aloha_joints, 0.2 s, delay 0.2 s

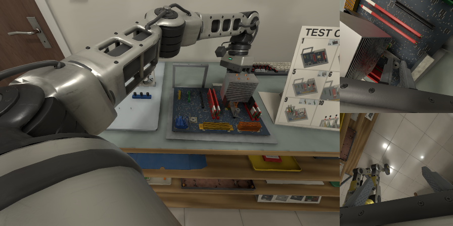R joints 150 -11 115 95 32 82 115, 333 -439 272, 0 0 -100, 0 -100 0, 110. L joints 96 23 -105 40 -65 94 168, 574 229 60, -18 -17 -97, 44 87 -23, 16. Torso joints 355. Base. Head 46 45. Camera 96 59 371, 49 52 -70, 72 -69 0
[1.682, 0.410, -1.830, 0.704, -1.129, 1.644, 2.935, 0.15, 2.625, -0.196, 2.012, 1.656, 0.551, 1.440, 2.003, 1.00, 0.355, 0.000, 0.000, 0.000, 0.809, 0.779]

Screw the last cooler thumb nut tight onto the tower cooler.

[1.660, 0.411, -1.772, 0.690, -1.167, 1.665, 2.269, 0.09, 2.624, -0.197, 2.013, 1.656, 0.551, 1.440, 2.004, 1.00, 0.355, 0.000, 0.000, 0.000, 0.807, 0.779]
